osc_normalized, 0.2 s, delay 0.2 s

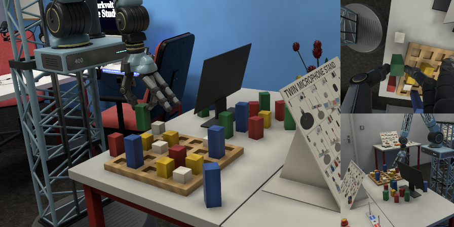R 462 -27 932, 1 1 -100, 97 22 2, 30, tips 0 -28 175, 30 117 164, 0 25 177, -30 119 162. Camera 1394 -862 1302, -66 68 -31, 73 67 -7

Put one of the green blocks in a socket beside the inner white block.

[0.198, -0.182, 0.075, 0.035, -0.021, -0.046, 0.81, 0.000, 0.000, 0.000, 0.000, -0.008, 0.001, 0.000, 0.000, 0.000, 0.000, -0.030, 0.016]
